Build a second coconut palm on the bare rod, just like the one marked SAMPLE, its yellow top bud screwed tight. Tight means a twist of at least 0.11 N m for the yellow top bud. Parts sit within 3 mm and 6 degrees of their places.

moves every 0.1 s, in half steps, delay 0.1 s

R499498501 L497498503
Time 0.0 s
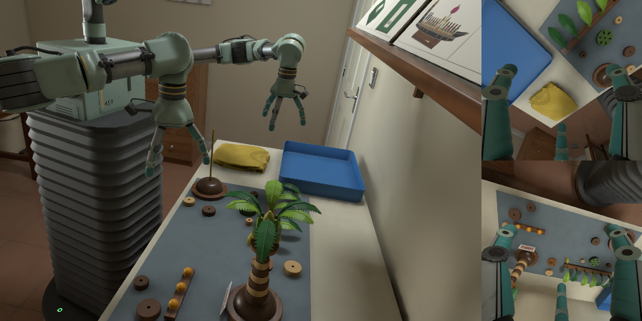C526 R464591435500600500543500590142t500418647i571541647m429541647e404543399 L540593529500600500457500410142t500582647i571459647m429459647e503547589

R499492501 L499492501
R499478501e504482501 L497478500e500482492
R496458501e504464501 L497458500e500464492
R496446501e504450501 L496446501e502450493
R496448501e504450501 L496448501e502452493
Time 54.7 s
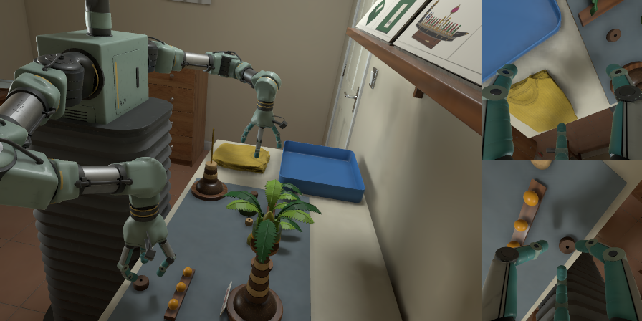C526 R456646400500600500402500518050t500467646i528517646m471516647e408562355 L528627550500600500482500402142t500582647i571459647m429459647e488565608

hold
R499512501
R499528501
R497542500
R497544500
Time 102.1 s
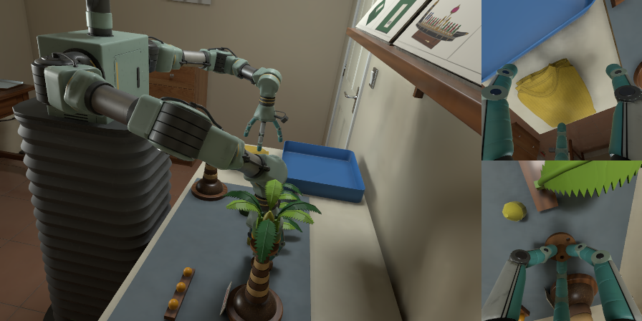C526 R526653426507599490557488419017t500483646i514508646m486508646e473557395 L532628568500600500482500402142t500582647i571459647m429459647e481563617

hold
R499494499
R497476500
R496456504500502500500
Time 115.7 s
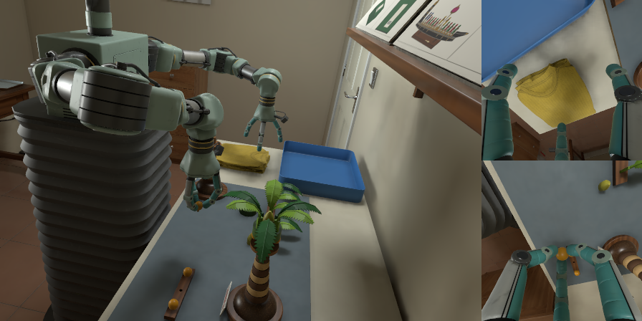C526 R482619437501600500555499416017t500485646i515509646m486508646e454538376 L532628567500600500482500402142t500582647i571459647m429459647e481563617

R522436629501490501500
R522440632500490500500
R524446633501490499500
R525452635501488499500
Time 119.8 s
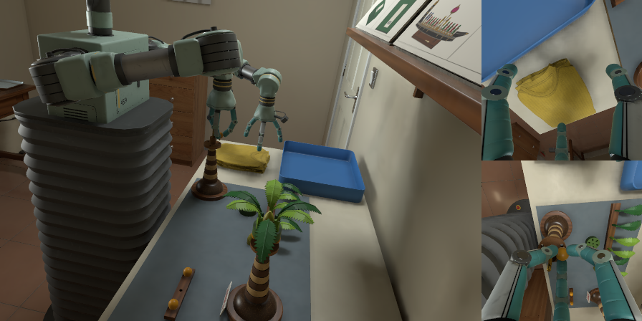C526 R490604515502600502571500430017t500485646i515509646m485508646e485530445 L532628568500600500482500402142t500582647i571459647m429459647e481563617

hold
R496504496504500499500
R496510496509500494500
R494514494510500496500
R496514496
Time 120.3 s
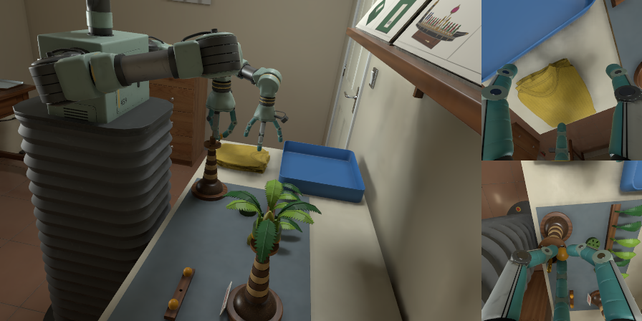C526 R490605515503600505571501430017t500485646i515509646m485508646e486531444 L532628568500600500482500402142t500582647i571459647m429459647e481563617

R496512499
R497510500
hold
hold
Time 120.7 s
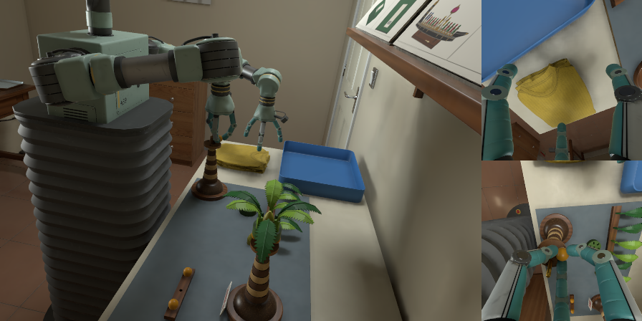C526 R490607515504600507571502430017t500485646i515509646m486508646e486533442 L532628568500600500482500402142t500582647i571459647m429459647e481563617

hold
R497492497
R497482497
R499478499
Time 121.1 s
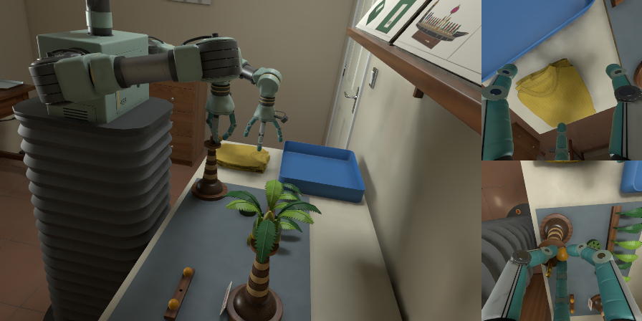C526 R489607515504600507571502430017t500485646i515509645m485508646e486533442 L532628568500600500482500402142t500582647i571459647m429459647e481563617

R499478499
R496484499
hold
hold
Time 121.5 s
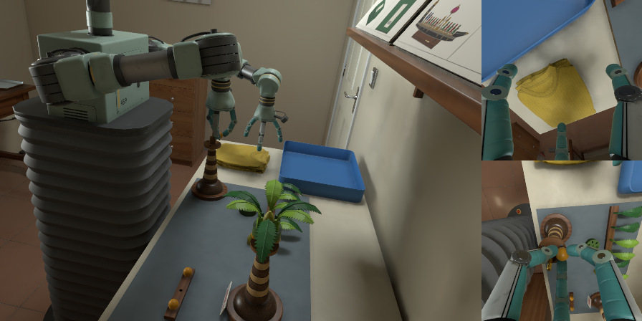C526 R490604515504600507571502430017t500485646i515509645m485508646e485531442 L532628568500600500482500402142t500582647i571459647m429459647e481563617

hold
R499498499
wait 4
R496506499497500500500
R497516500496500501500
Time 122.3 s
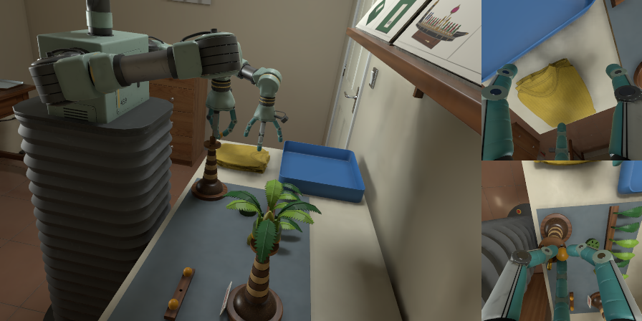C526 R490604515504600507571502430017t500485646i515509645m485508646e485530442 L532628568500600500482500402142t500582647i571459647m429459647e481563617

R497520500
R497516500
R496510499i494496498m507496497
R496506499
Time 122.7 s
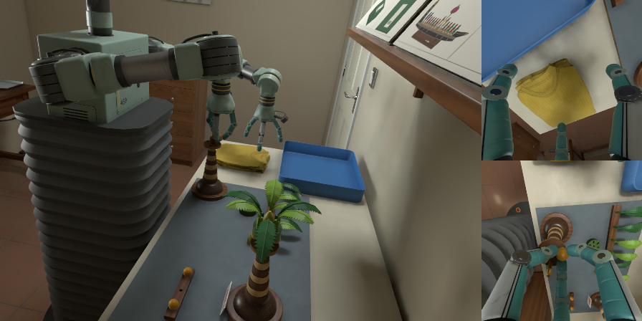C526 R490607515503600505571501430017t500485646i515509645m485508646e486532444 L532628568500600500482500402142t500582647i571459647m429459647e481563617

R497504497
hold
hold
hold
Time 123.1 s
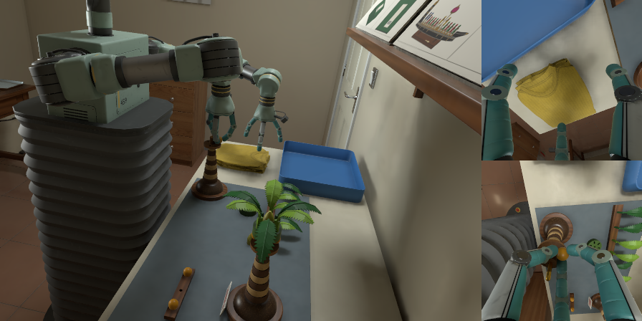C526 R490608515503600505571501430017t500485646i515509646m486508646e486533444 L532628568500600500482500402142t500582647i571459647m429459647e481563617

hold
R496498501
R494500503
R494502503
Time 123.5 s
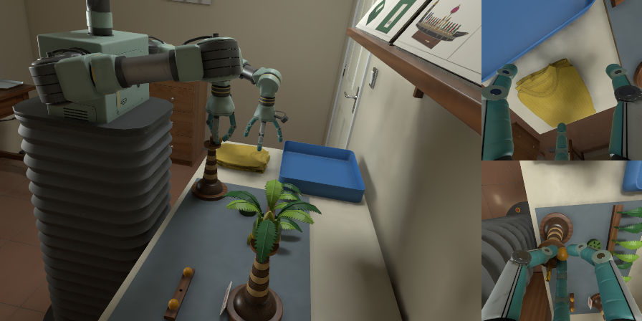C526 R490608515503600505571501430017t500485646i515509646m486508646e486533444 L532628568500600500482500402142t500582647i571459647m429459647e481563617

R496500501i495497498m505497498
Rt500501499i498499499m502499499
Rt500499500i501500500m499500500
Rt500498500i502501500m498501500
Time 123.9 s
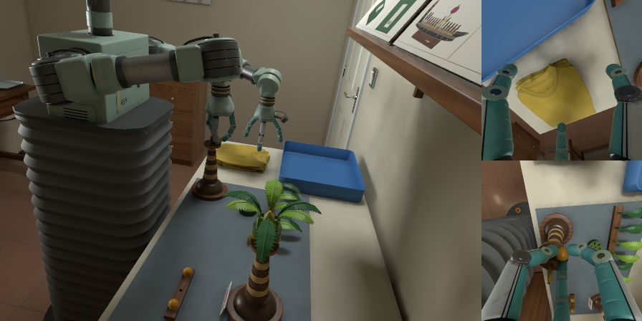C526 R489608516503600505571501430018t500484646i516509646m485509647e486533445 L532628568500600500482500402142t500582647i571459647m429459647e481563617

Rt500497500i503502500m497501500
Rt500497500m497501500
Ri501501500
Rt500498500
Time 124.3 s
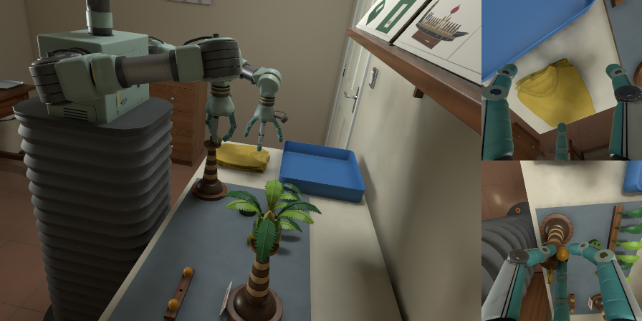C526 R489609516503600505571501430024t500481646i518511646m482510647e486533445 L532628568500600500482500402142t500582647i571459647m429459647e481563617

hold
hold
Rt500499500
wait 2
R499474496
R499450496500502500500t500499500i501500500m499501500
R490442490500510500500
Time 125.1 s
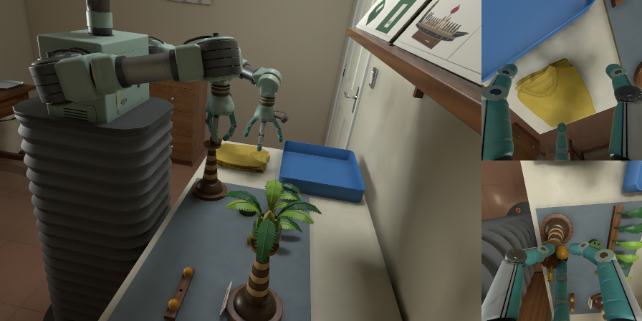C526 R489607516503600505571501430026t500479646i518511646m482510647e486533445 L532628568500600500482500402142t500582647i571459647m429459647e481563617

R473456478500522503500
R447482457500548503500
R426504433499570504500
R418524404499584504500
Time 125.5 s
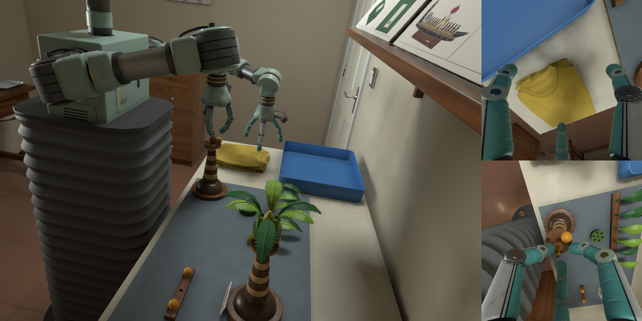C526 R484600511503600504557502418028t500478646i519511646m481511647e485528441 L532628568500600500482500402142t500582647i571459647m429459647e481563617

R425536383499582504500
R448548369499568504500e487552381
R472554362500552503500
R499560361500532503500
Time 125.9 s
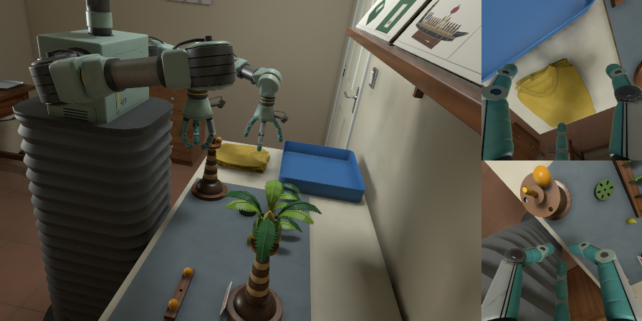C526 R473607491502600503514502401028t500478646i519511646m481511647e484533425 L532628568500600500482500402142t500582647i571459647m429459647e481563617

R517562363499518501500
R530564365499508501500
R534564366497506500500
R534564366499510499500
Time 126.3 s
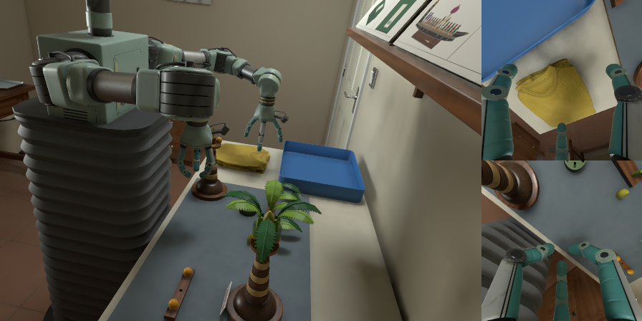C526 R476619467501600503502503400028t500478646i519511646m481511647e475541400 L532628567500600500482500402142t500582647i571459647m429459647e481563617

R529562363499518499500
R520560360499532501500
R510560359499544501500
R502556359499558501500
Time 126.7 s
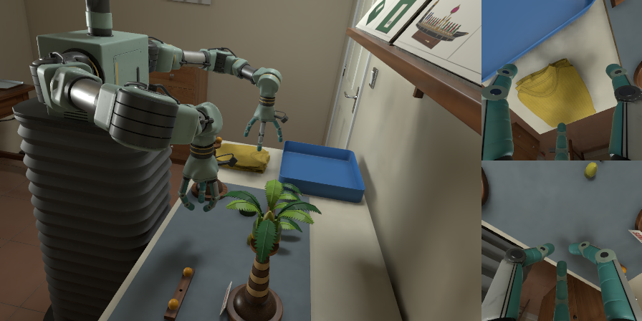C526 R482630442501600502489502401028t500478646i519511646m481511647e461548380 L532628568500600500482500402142t500582647i571459647m429459647e481563617

R492552360497570500500
R485544373496576501500
R479536392496572501500
R483524422497558500500
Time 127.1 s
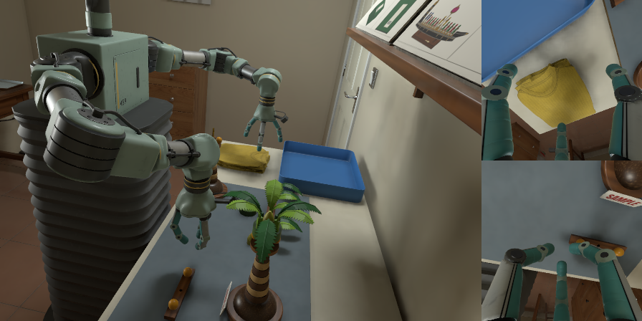C526 R481640418500600500449500414028t500478646i519511646m481511647e443554367 L532628567500600500482500402142t500582647i571459647m429459647e481563617

R487516449497540500500e466504483
R492506474499522499500e485498493
Re497500500
R499496499500502500500
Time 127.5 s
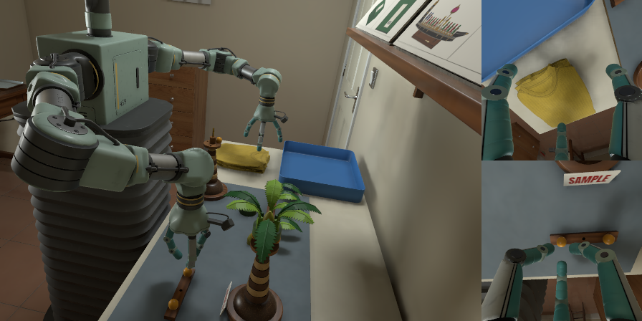C526 R479643409500600499430500428028t500478646i519511646m481511647e435556362 L532628567500600500482500402142t500582647i571459647m429459647e481563617

R499498501
hold
hold
hold
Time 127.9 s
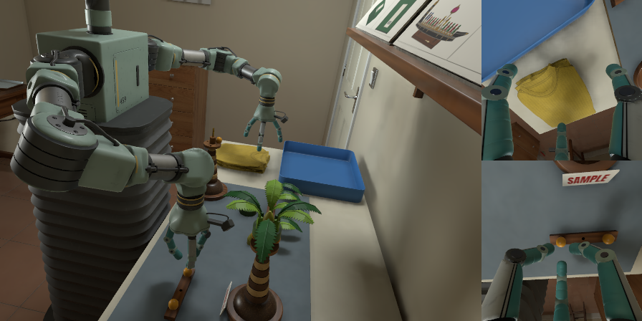C526 R479643409500600499430499429028t500478646i519511646m481511647e434556362 L532628567500600500482500402142t500582647i571459647m429459647e481562617

hold
hold
R497496503
hold
hold
R499498501
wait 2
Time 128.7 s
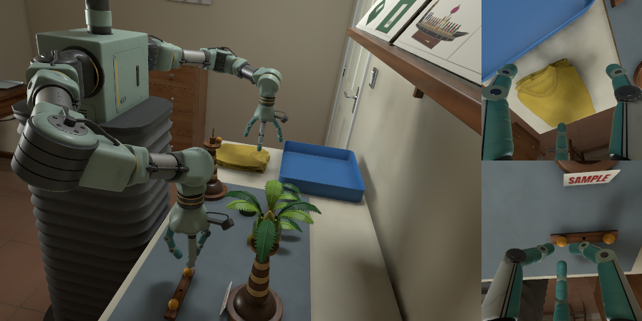C526 R479643410500600499430499428028t500478646i519511646m481511647e434556362 L532628567500600500482500402142t500582647i571459647m429459647e481562617

hold
R500514500
R500530500
R499544499
R499544499
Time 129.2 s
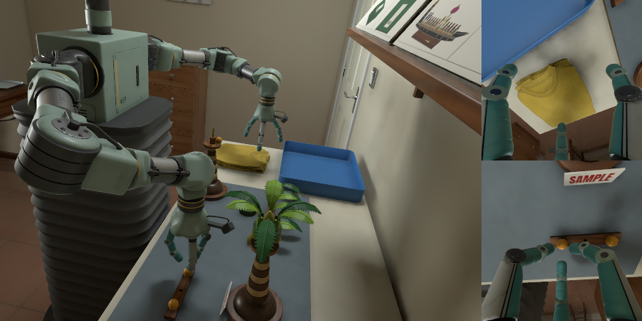C526 R479646410500600499430499428028t500478646i519511646m481511647e435558363 L532628567500600500482500402142t500582647i571459647m429459647e481562617

R499536499
R499524501t500503500i497498500m504498500
R497514500t500504500i496498500m505497500
R497506500i496498500
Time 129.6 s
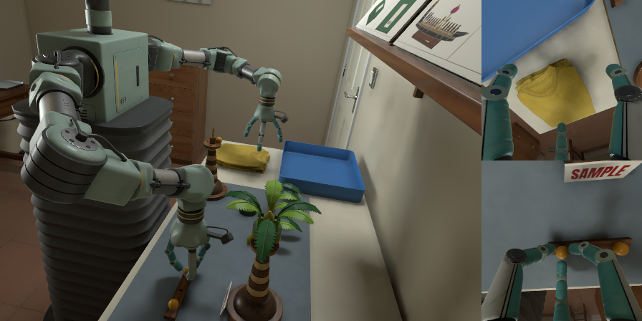C526 R479652410500600499430499428025t500479646i518510647m482510647e436562363 L532628567500600500482500402142t500582647i571459647m429459647e481562617

R497502500t500504500i496498500m505497499
Rt500504500i496498500
Rt500500501i499500499m501499499
Rt500502498i495497497m505497497
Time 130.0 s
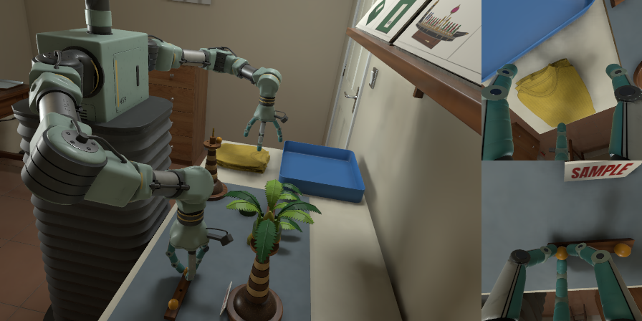C526 R479653409500600499430499429018t500483647i515509647m486508647e436562364 L532628567500600500482500402142t500582647i571459647m429459647e481562617

Rt500505497i492495496m508495496
hold
Ri493496497
Rm507497497
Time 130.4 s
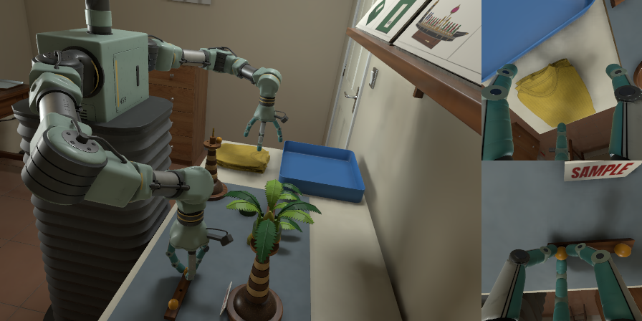C526 R479653409500600499430499429017t500483646i514508646m486507646e436562364 L532628567500600500482500402142t500582647i571459647m429459647e481562617

hold
R499494501
R499476501
R498456510500502500500
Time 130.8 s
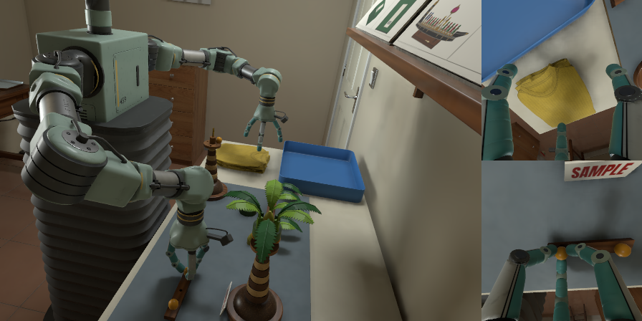C526 R479653410500600499430499428017t500483646i514508646m486508646e436562364 L532628567500600500482500402142t500582647i571459647m429459647e481562617

R500444534500504500500
R502444565500508500500
R504444599500512500500e570480535
R507440625500516500500
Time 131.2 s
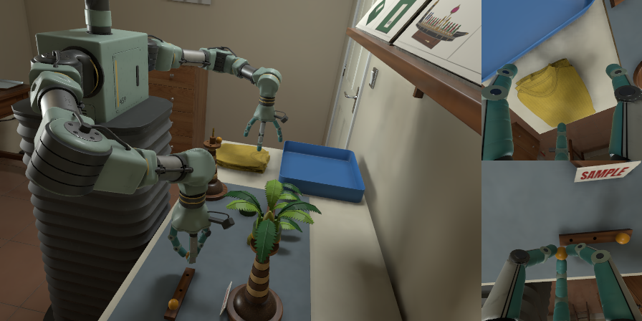C526 R479644417500600499428500431017t500483646i514508646m486508646e438559364 L532628567500600500482500402142t500582647i571459647m429459647e481562617

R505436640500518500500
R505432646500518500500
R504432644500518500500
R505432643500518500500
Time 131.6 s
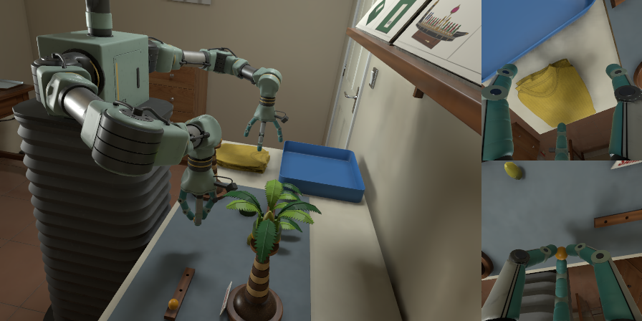C526 R481633441500600499421500439017t500483646i514508646m486508646e456556375 L532628567500600500482500402142t500582647i571459647m429459647e481563617

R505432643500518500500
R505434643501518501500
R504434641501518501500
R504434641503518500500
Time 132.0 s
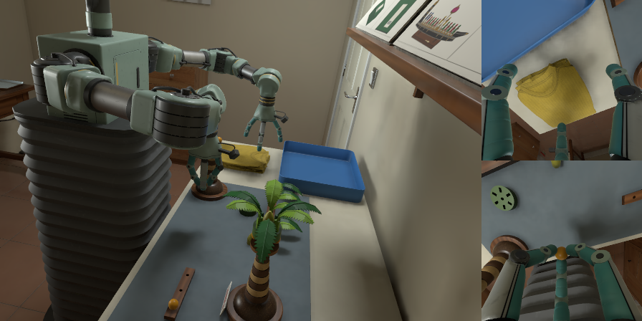C526 R482621467500600499415499448017t500483646i514508646m486508646e474552396 L532628568500600500482500402142t500582647i571459647m429459647e481563617

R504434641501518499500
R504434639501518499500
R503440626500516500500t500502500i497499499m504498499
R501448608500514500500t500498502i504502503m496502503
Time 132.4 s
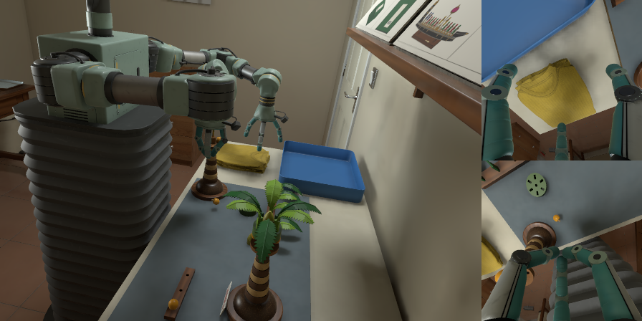C526 R483610492500600499409499458004t500487644i508504643m493505643e484547420 L532628568500600500482500402142t500582647i571459647m429459647e481563617

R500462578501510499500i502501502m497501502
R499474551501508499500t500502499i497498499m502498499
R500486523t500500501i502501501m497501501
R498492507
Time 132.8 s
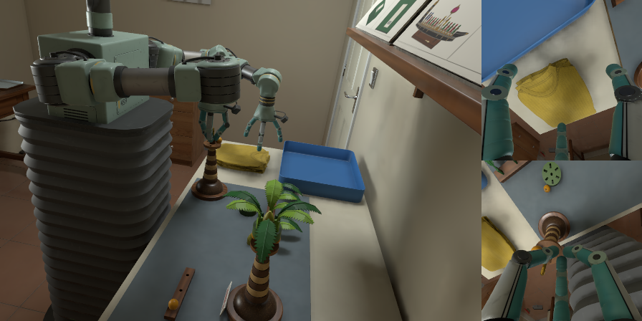C526 R484604506500600499407500464005t500487645i509505645m492504645e487543436 L532628568500600500482500402142t500582647i571459647m429459647e481563617

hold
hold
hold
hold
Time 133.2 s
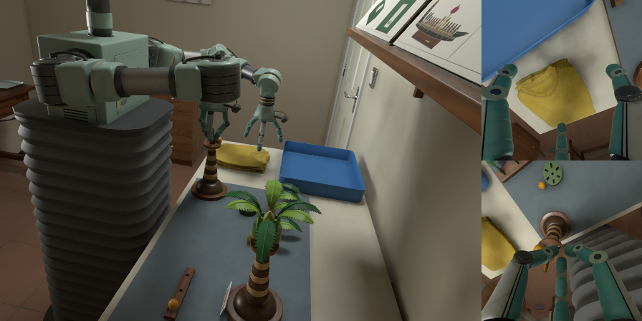C526 R484603506500600499407500464011t500486647i512506646m488506646e487542437 L532628567500600500482500402142t500582647i571459647m429459647e481563617

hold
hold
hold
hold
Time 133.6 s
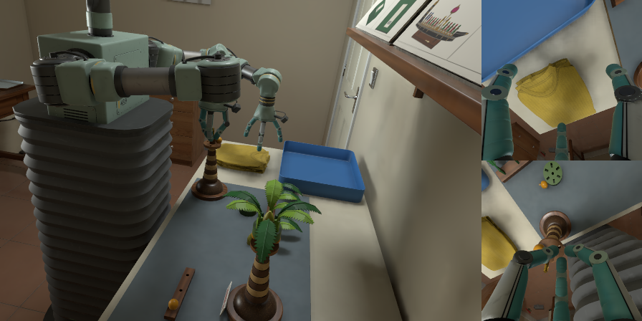C526 R484603507500600499407500464011t500486647i512507646m488506646e487542437 L532628568500600500482500402142t500582647i571459647m429459647e481563617

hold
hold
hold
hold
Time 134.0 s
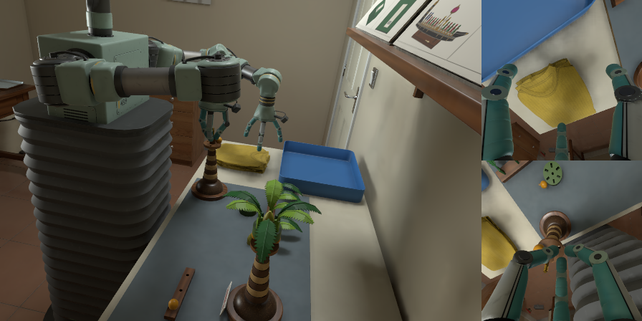C526 R484603507500600499407500464011t500486647i512507646m488506646e487543437 L532628568500600500482500402142t500582647i571459647m429459647e481563617

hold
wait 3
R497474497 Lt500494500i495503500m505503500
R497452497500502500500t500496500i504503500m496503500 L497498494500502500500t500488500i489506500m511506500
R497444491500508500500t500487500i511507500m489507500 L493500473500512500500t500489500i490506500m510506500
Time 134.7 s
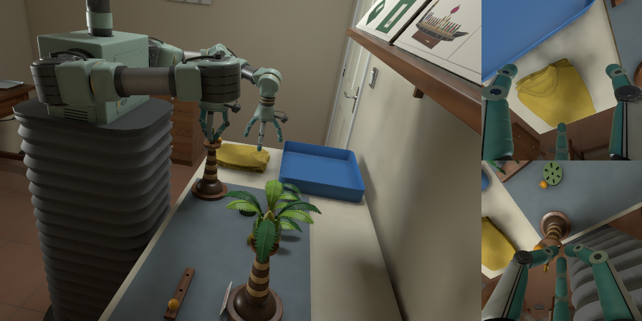C526 R484603506500600499407500464011t500486647i512507646m488506646e487542437 L532628568500600500482500402142t500581647i570460647m430460647e481563617

R499456482500518500500t500488500 L488504445500526500500t500491500i491505500m509505500
R502482459500544500500 L481510406500544500500t500494500i491506500m509506500
R506506435500570500500 L478514379500558500500t500495500i490506500m510506500
R510524412500596500500 L475518360500566500500t500495500i490505500m510505500
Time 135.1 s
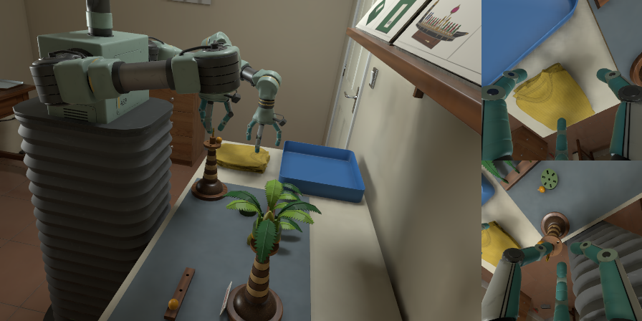C526 R484595504500600499403500475035t500474647i522513646m478513646e486537434 L530629560500600500469500405116t500567647i557467647m443467647e485564613

R510534398500612500500 L475520354500568500500t500493500i490505500m510505500
R510536393500620500500 L475522354500570500500t500492500i490506500m510506500
R508538391500624500500e469566394 L475524357500572500500t500492500i490506500m510506500
R510536393500624500500e463568399 L475526360500576500500t500492500i496503500m504503500
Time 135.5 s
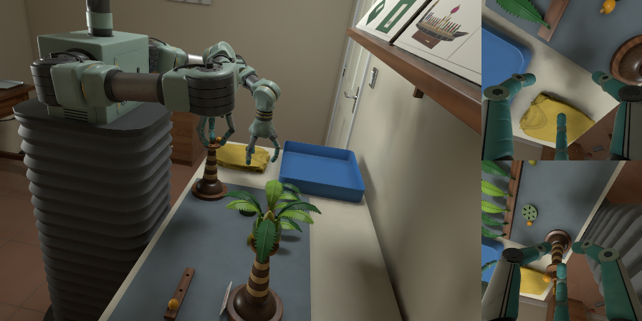C526 R487600487499600500407500538037t500473647i523513646m477513646e484545418 L527633534500600500433500426092t500559647i545474647m455474647e496566597

R510538393499624499500 L475528360499578499500t500492500i496503500m504503500
R511538391499624499500 L474532361499584499500t500491500i497502500m503502500
R510538390499624499500 L472534365499586499500t500491500
R510538390500624500500 L473532378500582500500t500498499i494503499m506503499e518518384
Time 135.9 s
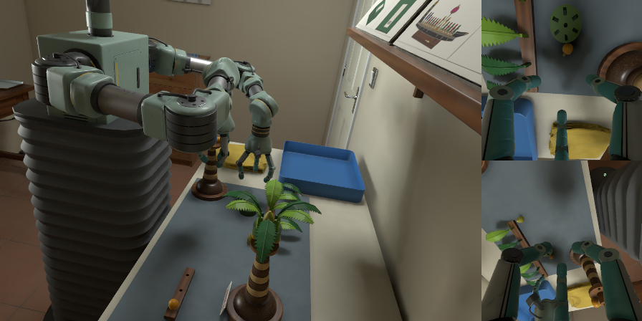C526 R489607468500600500459500591037t500473647i523513646m477513646e476557400 L523639510500600500406500466076t500549647i539478647m461478647e504568576

R511538391500620500500 L476526398499570501500t500497500i499500500m501500500
R510534401500608500500 L483520428499552501500t500497499i496502499m504502499
R508528419500592500500 L489512455497536500500t500497500i501499500m498499500
R505518442500568500500 L493506479499518499500
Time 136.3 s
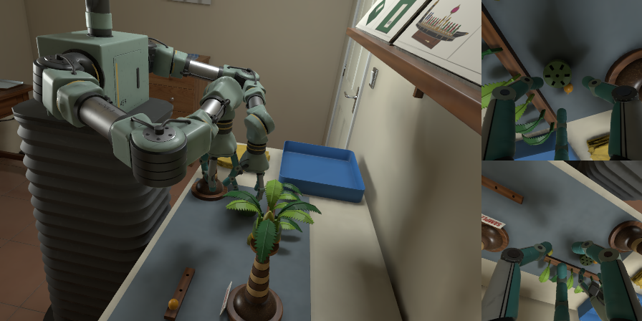C526 R491615449500600501532499595037t500473647i523513646m477513646e464566385 L519644490500600500401500510067t500544647i535480647m465480647e507570558

R503512463497546500500
R500504483497524500500
L499496504500500500500
R499498501 Li501500500
